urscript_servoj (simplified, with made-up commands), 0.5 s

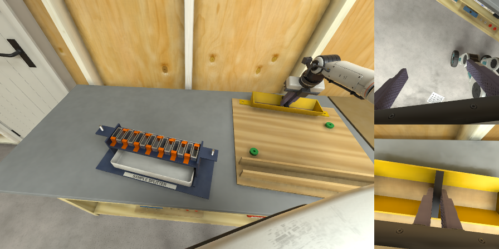R joints 71 62 -80 43 -96 59 13, 554 -665 47, 29 -17 -94, -50 -86 0, 15. L joints 60 133 -52 136 115 -86 26, 180 450 235, 0 0 -100, 29 -96 0, 128. Torso joints 393. Base. Head -17 48. Camera 145 -23 540, 63 -20 -75, -30 -96 0
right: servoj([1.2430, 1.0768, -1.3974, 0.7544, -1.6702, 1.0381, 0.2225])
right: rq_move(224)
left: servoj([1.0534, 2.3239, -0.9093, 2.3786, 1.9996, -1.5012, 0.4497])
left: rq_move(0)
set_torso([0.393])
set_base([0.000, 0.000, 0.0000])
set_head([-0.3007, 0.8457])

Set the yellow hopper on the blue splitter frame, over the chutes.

right: servoj([1.3159, 1.1513, -1.4003, 0.9266, -1.7282, 1.1261, 0.3281])
right: rq_move(254)
left: servoj([1.0551, 2.3258, -0.9126, 2.3779, 1.9990, -1.5003, 0.4464])
set_base([0.000, 0.000, 0.0003])
set_head([-0.2989, 0.8457])
